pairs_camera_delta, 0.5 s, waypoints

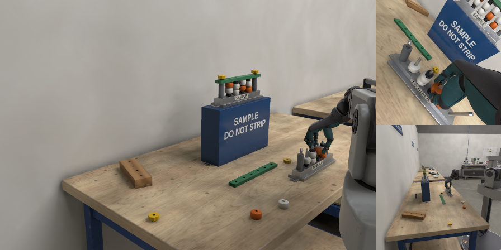R 478 90 1350, 0 96 27, -87 -13 47, 27, tips 15 26 122, 21 67 123, 4 68 123, -13 61 120, -28 63 108. Base. Camera 526, 0 -96 -27

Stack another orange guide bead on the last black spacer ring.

position x=+0 y=+14 z=+4 rotation rx=+0.0 ry=+0.0 rz=-0.1 grip=+3 thumb thumb_x=+0 thumb_y=-1 thumb_z=+0 index index_x=+0 index_y=+2 index_z=+0 middle middle_x=+0 middle_y=+2 middle_z=+0 ring ring_x=+0 ring_y=+2 ring_z=+0 little little_x=+0 little_y=+2 little_z=+0 | base forward=+0 left=+0 turn_left=+0.0
